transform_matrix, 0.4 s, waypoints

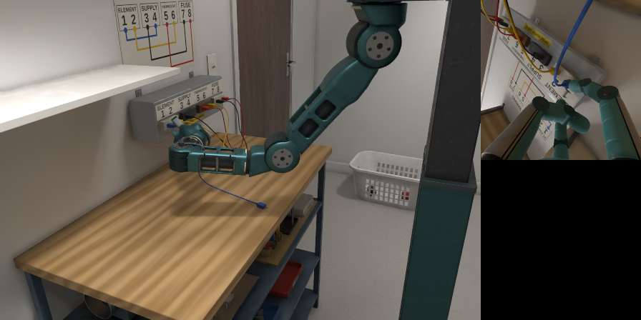R 645 -7 206, 77 -64 0, 64 77 -1, 34, tips 0 29 106, 20 12 153, -20 12 152. Base. Camera -57 1010 603, 40 -83 -39, -90 -43 -4
matrix: -0.001 0.643 0.765 0.645 -0.006 0.765 -0.643 -0.007 -1.000 -0.005 0.004 0.206; gripper: 0.034; thumb: 0.000 0.029 0.106; index: 0.020 0.012 0.153; middle: -0.020 0.012 0.152
base: 0.000 0.000 0.000

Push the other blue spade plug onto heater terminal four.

matrix: -0.117 0.640 0.759 0.623 0.059 0.768 -0.638 0.026 -0.991 -0.030 -0.128 0.205; gripper: 0.035; thumb: 0.000 0.030 0.106; index: 0.021 0.012 0.152; middle: -0.021 0.012 0.152
